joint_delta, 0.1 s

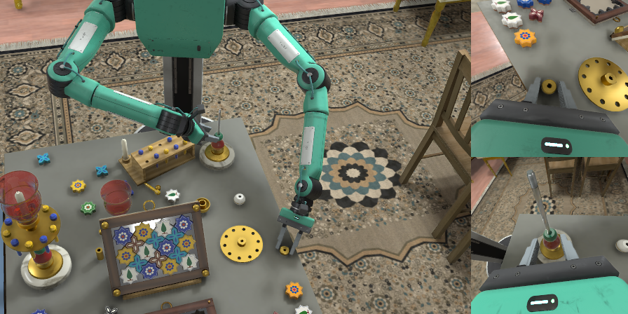R joints 85 18 -98 92 -51 50 -65, 494 131 936, -38 67 -64, 87 50 0, 46. L joints 84 36 -123 47 -16 18 -62, 877 383 817, 70 -32 -64, -43 -91 0, 38. Torso joints 608. Base. Camera 1793 105 2298, -66 6 -75, 1 100 7

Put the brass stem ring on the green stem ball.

R518556496547516509490500 L498499501498501502501492 B500500500
